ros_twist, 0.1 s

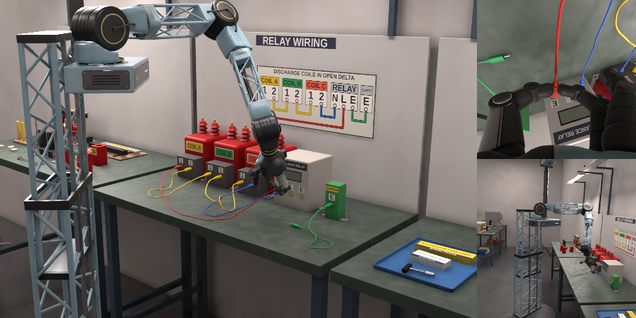R 627 219 114, 18 41 -90, -54 80 26, 5, tips 0 -17 158, 30 94 176, 0 11 161, -30 95 176. Base. Camera 459 -1898 763, 1 97 -24, 100 -1 0

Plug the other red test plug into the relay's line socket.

twist: {linear: {x: 0.017, y: 0.125, z: -0.093}, angular: {x: 0.04, y: 0.06, z: 0.76}}
gripper: {position: 0.000}
thumb: {thumb_x: 0.000, thumb_y: 0.000, thumb_z: 0.000}
index: {index_x: 0.000, index_y: 0.000, index_z: 0.000}
middle: {middle_x: 0.000, middle_y: 0.000, middle_z: 0.000}
ring: {ring_x: 0.000, ring_y: 0.000, ring_z: 0.000}
cmd_vel: {linear: {x: 0.000, y: 0.000}, angular: {z: 0.00}}
